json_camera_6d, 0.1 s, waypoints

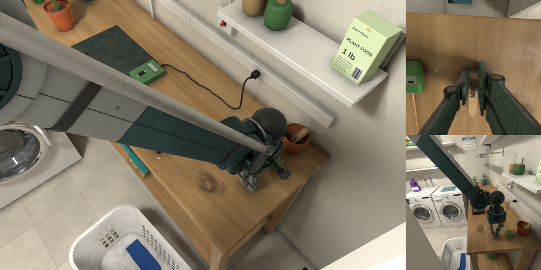R 154 146 954, 0 56 83, -74 56 -37, 17. Camera 896, 0 -56 -83
{"arm": {"position": [0.154, 0.146, 0.954], "rotation": [0.671, 0.616, -0.412, -0.741, 0.557, -0.374], "gripper": 0.017}}

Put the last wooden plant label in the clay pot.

{"arm": {"position": [0.162, 0.122, 0.933], "rotation": [0.722, 0.510, -0.467, -0.688, 0.604, -0.403], "gripper": 0.012}}
